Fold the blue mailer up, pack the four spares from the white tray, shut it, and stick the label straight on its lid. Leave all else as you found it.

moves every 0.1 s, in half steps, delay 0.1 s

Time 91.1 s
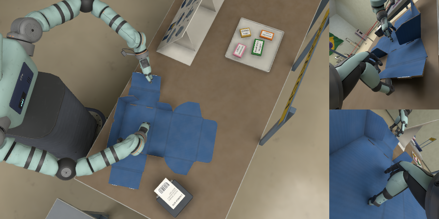C572 R453909346501600501539499592057t514491602i513584605m505537562e381853295 L458901413509598480462522590027t514487590i513432591m505464563e390846483

L502516514486498495500t504500499
L502512511491500496500t503501500
L502528511494500498500
L501542508t498502500
L502530504t496502500
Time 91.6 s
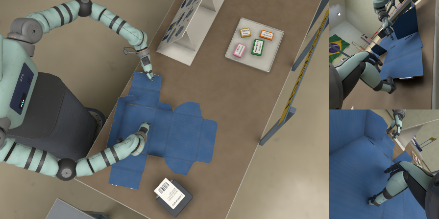C572 R454909346501600501539499592057t514491603i513584605m505537562e381853295 L459908416511596473462529588027t517487590i513432591m505464563e386854482

L501510498501498498500
Lt497502500
Lt499501500
hold
hold
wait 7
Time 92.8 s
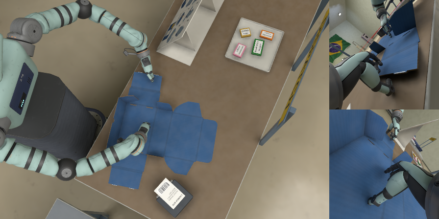C572 R454909346501600501539499592057t514491603i513584605m505537562e381853296 L459910417512596473462529588028t513489590i513432591m505464563e385855482

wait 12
L499500487503500502500
L497502478508500503500
L496498475
L497492478
L499480482
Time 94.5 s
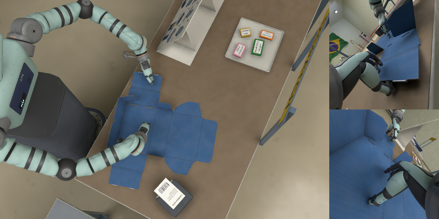C572 R454909346501600501539499592057t514491603i513584605m505537562e381853296 L458910412511597476461526588028t513489590i513432591m505464563e387853481

L498470486503500502500
L499470484514500508500e529454501
L498468479523502512500
L498446466520500510500
L494422451
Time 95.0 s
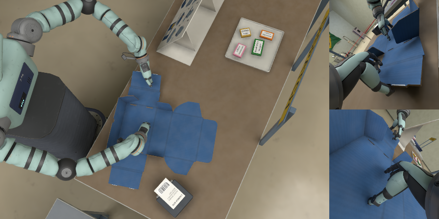C572 R454909346501600501539499592057t515491603i513584605m505537562e381853295 L457900407505599489460512591029t513489590i513432591m505464563e395841480

L489416437503500502500
L487424426
L485438415
L484452409
L484468409500500500500
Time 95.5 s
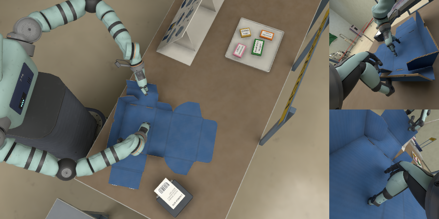C572 R454909346501600501539499592057t514491603i513584605m505537562e381853296 L453881387504599490460510591029t513489590i513432591m505464563e404833473

L487482423
L498488489m500500499
L511486553t501499500
L516464573
L508452560500498500500t501500500
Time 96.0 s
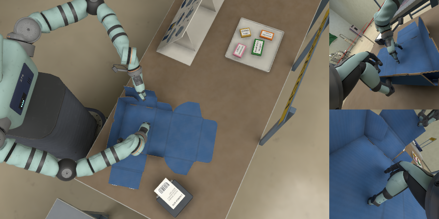C572 R454909346501600501539499592057t515491603i513584605m505537562e381853295 L453875388504599490460511591029t513489591i513432591m505463562e404829474

L473482517498486499500
L438522477497474498500
L421538459495470496500
L419540455494470495500t499500500
L419542455494470495500
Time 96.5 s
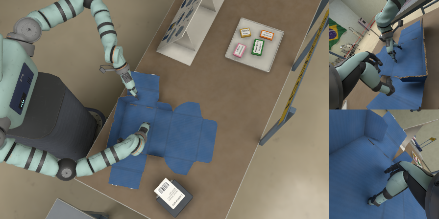C572 R454909346501600501539499592057t514491603i513584605m505537562e381853296 L437879384510599488442515580029t514489590i513432591m505463562e400833478

L423540456494470495500
L437542457492472497500
L457548461494478498500
L486554465498488499500
L514552471
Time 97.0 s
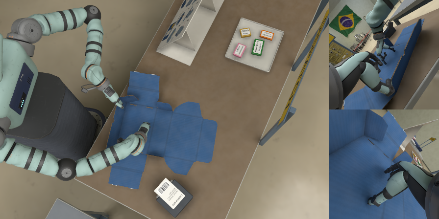C572 R453909346501600501539499592057t514491603i513584605m505537562e381853296 L423892373515598486427521565029t513489590i513432591m505463562e396855469

L530528480
L537504487
L535494493
L525494496
L506492499
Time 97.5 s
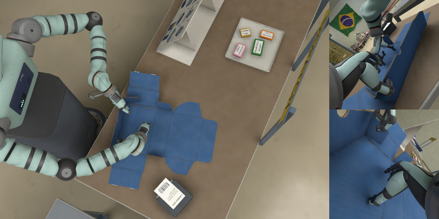C572 R453909346501600501539499592057t514491603i513584605m505537562e381853296 L431895370515598486427520565029t513490591i513432591m505463562e398855465

L489486502
L486460502
L490438500
L496454499
hold
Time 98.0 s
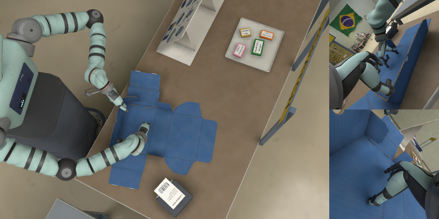C572 R454909346501600501539499592057t514491603i513584605m505537562e381853296 L428885370516598486427521565029t513489591i513432591m505463562e400852466

hold
hold
hold
hold
hold
Ri501489502
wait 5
Li500500501
Lt501502505i500496507m500500507
Lt502509511i501489512m499492525
Lt500516512i504483511m498469539
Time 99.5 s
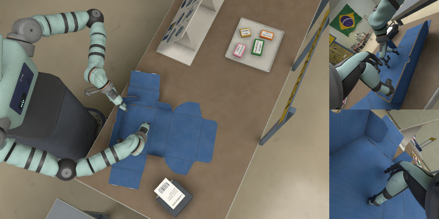C572 R454909346501600501539499592057t515491603i513584605m505537562e381853296 L428885370515598486427521565031t513490593i513429596m505464566e400852466

Lt499518508m499450535
Li504494502m499461519
Li502497500m500476503
Lt500502499i501497500m500488499
hold
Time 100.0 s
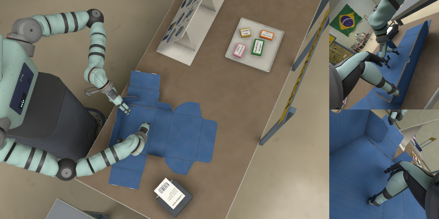C572 R454909346501600501539499592057t515491603i513584605m505537562e381853296 L428885370515598486427521565080t513510604i517412604m503417606e400852466

Lt500501500
hold
Ri500489502
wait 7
Rt501503501
hold
hold
Rt501504500
hold
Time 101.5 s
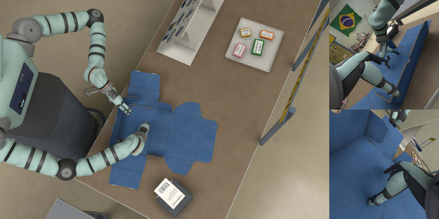C572 R454909346501600501539499592057t514491603i513584605m505537562e381853296 L428885370515598486427521565080t513511603i518410604m503410605e400852466

hold
hold
hold
Rt502504501
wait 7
R496474495t501506501i500486502 L512496494503512502500
R496430495t500509503i500483503 L521494488506526505500
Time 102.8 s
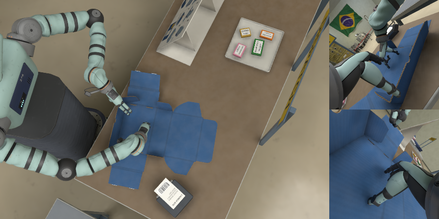C572 R453907346500600500539500592051t515494603i513577607m505537562e381852294 L430885370514598487429519568080t513511603i518410604m503410605e401850466

R501414491498500496500t498504502i500496501e506458465 L521494488508530503500
R500428483498500493500t498502500i500506497 L517496490508530503500
R500450480499498492500t498502496i500508495 L519498491509532504500
R504472478500498490500t499504494i500506494 L520500490508532506500
R508484476498498489500t499504494i500501493 L524502488508530506500
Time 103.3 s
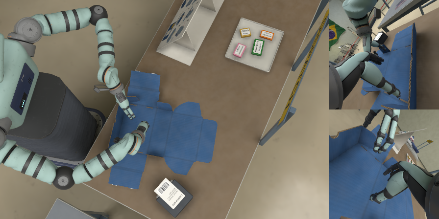C572 R455891341507600499539499592044t513501602i513577603m505537562e381845285 L436885367507599492452511587080t513511603i518410604m503410605e407840463

R508490476498498489500t500504494i500498494 L524506488508530506500
R505492476498498489500t500505493i500496494 L523508489508532503500e520476470
R503492475498498489500t500505493i500496494 L521512491508532503500
R505490476498498489500t500505495i500496494 L520530490508528503500
R505490476497498490500t500504497i500496496 L516550492506524505500
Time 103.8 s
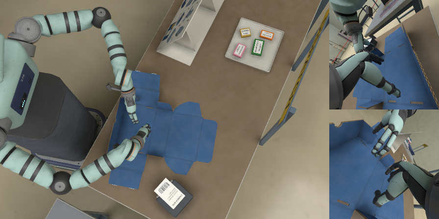C572 R457889334518598497536496593033t513508592i513571594m505537562e378845281 L443890364501600498478502598080t513511603i518410604m503410605e411836455

R504492478497498490500t500505499i500495498 L508570496503516502500
R505492479498498489500t500504499i500495499 L501580498
R507492478498498489500t500505500i500495500 L497564500
R505490476498498489500t501505500i501495500 L496542502
R504490478498498489500i501495500 L497532500
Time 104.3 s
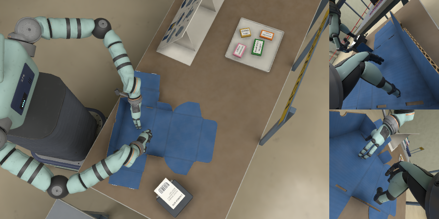C572 R460887328527596495534495594023t513515591i513564592m505537562e376845277 L444908363499600500485500599080t513511603i518410604m503410605e409846449

R505492476498498489500i501495500 L497526500
R508492476497498490500i500495500 L496524502
R509494477499498492500t500501500i500497500 L499522502
R510496475500498490500t500502499
R510494475498498489500t500501500i500499500 Lm500499502
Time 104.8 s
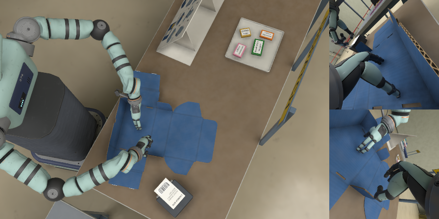C572 R462885322537593495532493595017t514518591i514558592m505537562e373846275 L444909363501600497485503599080t512512603i518410604m504411604e408848449

R512496477498498489500t500504499i501495499m500500499
R515500476498498489500t500501500i500499500m500500501 Lt501498501m500498503
R528518476499498492500t500503499i500498499m500500499
R537532477498500493500t500501500i499502500m500500501 Lm499498503
R527524487498500496500i500502500
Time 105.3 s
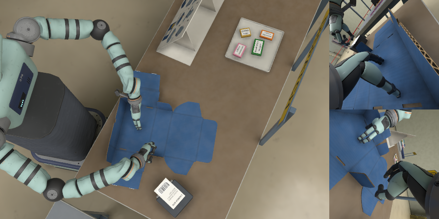C572 R468889315545589494529492595012t514521590i514556591m505537562e374848277 L444909363501600496485504599080t513511603i518410604m504411605e408848449

Lt501498501m499497502
hold
hold
R501500498
Lm499496501
R503512500t500501500i500499500 Lt500498501
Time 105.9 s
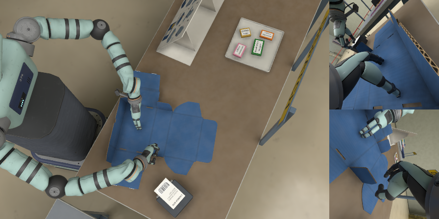C572 R469890315546589493529492595013t514521590i514558591m505537563e375849278 L444909363501600496485504599080t513511603i518410604m504411606e408848450

R502532501503500500500t500505499i500496499m500500498
R500546503t500501500i500499500m500500499 Lm498496501
R501548506t501506498i501494498m500500499
R500538503t500500501i500499501m500500501
R503518500t501503499i501496499m501500500
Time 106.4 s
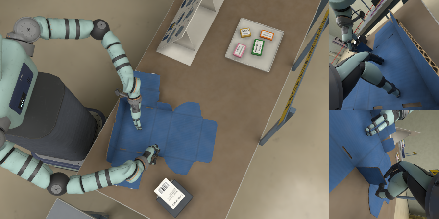C572 R469900316546589494529491595007t514525589i515554590m505537562e374853283 L444909363501600496485504599080t513511603i518410604m504411606e408848450

Rt501508497i501492497m500500498 Lm498495500
R501498498500498500500t500498501i500501501m500500501
Rt500497501i500502501 Lt501498501
Rt500498501i499503502
Rt500501501i500498501
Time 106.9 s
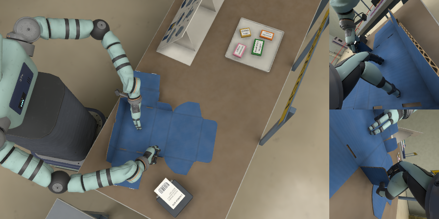C572 R469901316546589495528491596006t515525590i515552591m505536562e375853283 L444909363501600496485504599080t513511603i518410604m504411605e408848449

Rt500501500i500499500
Rt501508497i502492497m500500498
Rt500502499i500498499m500500499 Lm498495501
Rt501507497i501494497m500500498
Rt501511495i501492496m500500497
Rt499498501i499502502m500500501
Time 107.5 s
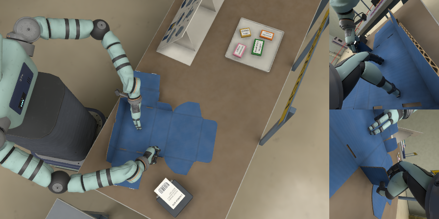C572 R469901316546589495528491596000t515529589i516546589m505537561e375853283 L444909363501600496485504599080t513511603i518410604m504411605e408848450

Rt500501500i500501502m500499500 Lm498494500
Rt501507496i501497499m500499499
Rt502515491i503488492m500500497
Rt502517490i502487491
Rt502518490i502487492m500500497
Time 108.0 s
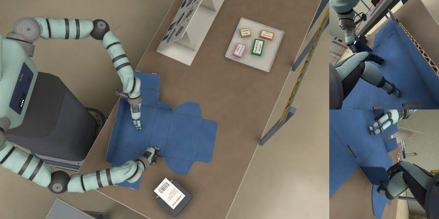C572 R469901316546589495528491596000t515530589i517543588m505538560e375853283 L444909363501600496485504599080t513511603i518410604m504411605e408848449

hold
Rm500500497
Rt503518489
Rt503518488
R498498499
R486486505498502503500m500500498
R470476510494502505500
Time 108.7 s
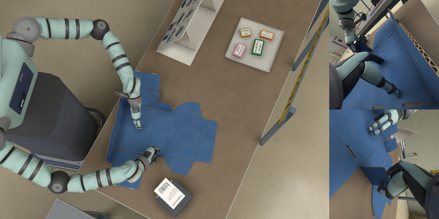C572 R469900316546589494528491596000t515531590i517542590m505539557e374853281 L444909363501600496485504599080t513511603i518410604m504411605e408848449

R459474512492502507500 Lm497493500
R455478514491506509500t503519487i503488490m500500498
R451486516494510508500e483486463
R448492517497512508500 Lm497493501
R448500517500512507500
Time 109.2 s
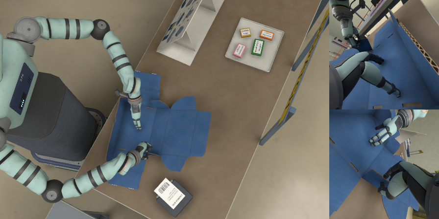C572 R457896320540590485534500594000t512530591i516541589m505541554e368850271 L444909363501600496485504599080t513511603i518410604m504411605e408848450

R451508516501512506500
R454518516504512505500t507520485i503489491m500498500 Lm496493500
R458522514505512504500
R474516508505508504500
Ri503487490m500498499
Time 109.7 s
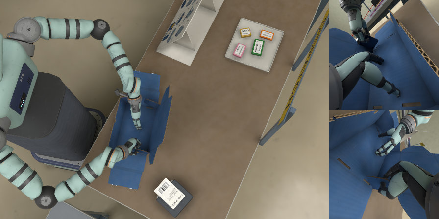C572 R445899324535592482544500590000t513531591i516543590m505539553e362854268 L444909363501600496485504599080t513510603i518410604m504410606e408848450

hold
hold
R493506500497500490500 Lm496493499
R488510499496500482500
R488512499497500478500
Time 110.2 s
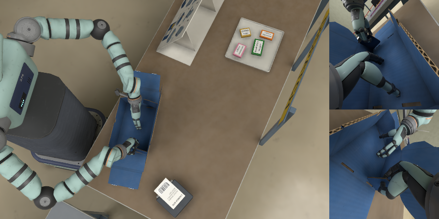C572 R444900324539590482545499589000t513531591i516543590m505538552e360856267 L444909363501600496485504599080t513511603i518410604m503408605e408848449

R489510502497500478500 Lm498497500
Lm499499501
R496504499500500497500 Lm499500501
Lm500501502
Lm500502502
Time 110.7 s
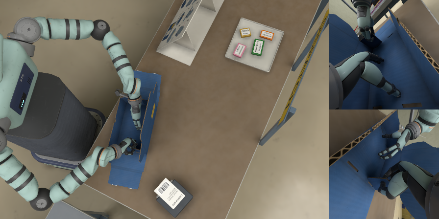C572 R443901324550584480544495590000t513531591i516543590m505538552e356860267 L444909363501600497485503599080t513512603i518410604m502405604e408848449

L498514503506500502500t500495502i500503501m501507502
L498476503t500490503i500509503m501508502
R497502500 L498432503t500480504i500515504m501512502
L497400500t500468503i500523503m501514501
L497396508500498503500t501470500i499520501m501512500
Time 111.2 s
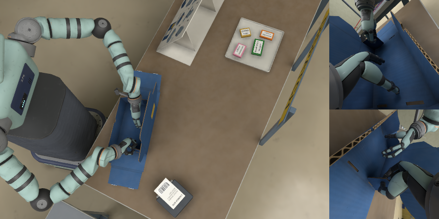C572 R443901325550584480544495590000t513531591i516543590m505538552e355860267 L444897363500600499485501599059t513493607i518426608m503417606e411840452

L501414536494492505500t500510497i500492497m500499499
L505436568484486508500t500518498i500485498m500498499
L509458593479482512500t499500498i501507498m500518499
L511474604476478512500t499504499i500496499m500503500e451494591
L511480607475478514500t500492500i500504500m500502500e444496588
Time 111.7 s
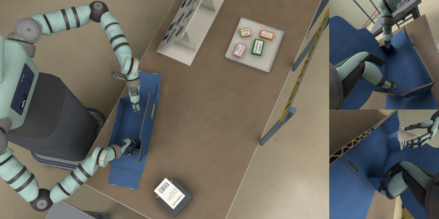C572 R443901325550584480544495590000t513531591i516543590m505538552e355860267 L446881379494599487473511596049t513491606i518430607m504429606e404833472

L510482609475478514500t500508499i500493499m500493500
L511484607475478514500i500498499m500497499
L511486604475478514500i500496499m500499499
L509500593475476514500t500502499m500501499
L507516582475476514500t500495500i500502500m500503500
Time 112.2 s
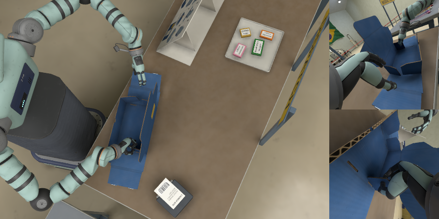C572 R443901325550584480544495590000t513531591i516543590m505538552e355860267 L449877407487592462451528583060t513496605i518423606m504424605e387834491

L506532574474478516500t500501500i500502500m500500501
L504544565475480514500m500499500e459562505
L504566552482484511500t500503500e465584487
L502580538490490507500e472592470
L495566496
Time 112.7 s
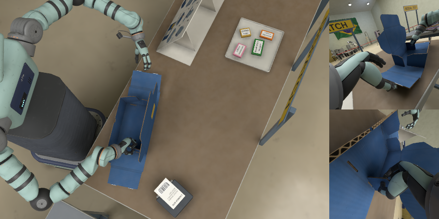C572 R443901325550584480544495590000t513531591i516543590m505538552e355860267 L451890425485579441434536565059t513497605i518425606m504424605e376852491

L490534456501500498500
L489484440508506486500
L489446437515514476500
L492438437517516473500
L492446437516516472500
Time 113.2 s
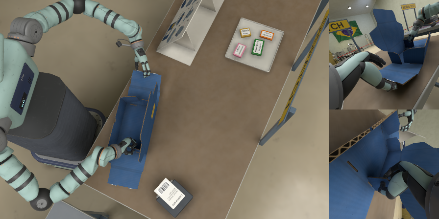C572 R443901325550584480544495590000t513531591i516543590m505538552e355860267 L449890413491584447442539571060t512497605i518425606m504424605e379852489

L490454436514516471500
L490464433514516471500
L490476433512518469500
L491486431511518471500t500498500i500501500m500501500
L492498430516520475500t501494500i500503500m500502500
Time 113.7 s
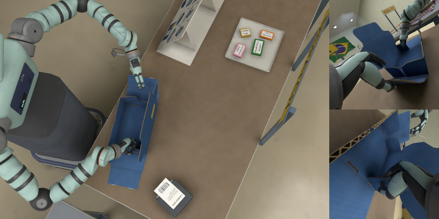C572 R443901325550584480544495590000t513531591i516543590m505538552e355860267 L448881396509590458466542584060t512498605i518425606m504424605e387849484

L492508432517520477500t501487500i500508500m500505500e542500459
L492522437514520478500t501476498i500514499m500508499e532514456
L491534444507520478500t502473496i500516499m500509499e515534456
L491538459491512479500t500508500i500495500m500498501
L487536473479502482500t500519500i500489500m500495501
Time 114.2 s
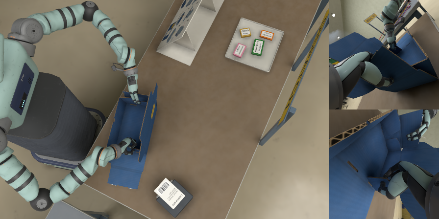C572 R443901325550584480544495590000t513531591i516543590m505538552e355860267 L447886379523590464491539592029t513478603i517440605m504433604e392854474

L487538488484500488500t500520500i500486500
Rt507519486i503488491m500500501 Lt503508500i500492500
Lt507498501i501500500m500501500
Lt507479502i500513500m500505499
Lt508464499i500523498m500510498
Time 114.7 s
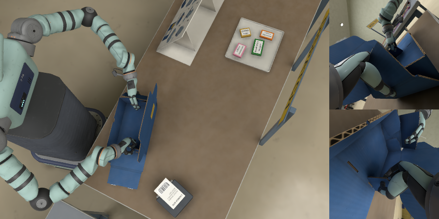C572 R443901325550584480544495590000t514531591i516543590m505538551e355860267 L447889377527587458493545589069t505507603i517424605m504428605e390858473

R502500494 L488512493t509454496i500526496m500512498
R513492492501500513500 L488514493492502494500
R524484488503498527500t505515491i502491494 Lt508463497i500506499m500502500
R525486483501494526500t502506497i501496498m500500501 Lt508472500i500495502m500496501
R519490484501492516500t499499500i500501500 Lt508479501i500490503m500494501
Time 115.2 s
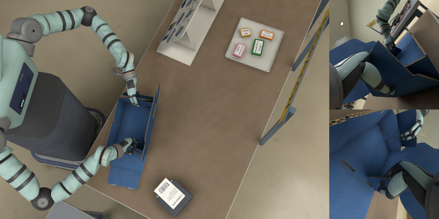C572 R445899324540590482543499590000t515531591i516543590m505538551e362852267 L446889378527587459491545589047t505503603i517447603m504439603e390858474

R511494488502492507500t499498500 Lt507483501i500490502m500494501
R503496490502492504500 Lt507486502i500493501m500495501
R499496492502492501500t500499500i500502500 Lt507488502i500495501m500496501
R499494494500492500500t500497500i499504500 Lt507485502i500499500m500498500
R499486494500494500500t500492500i498510501m500500503 Lt508479502i500504500m500502500
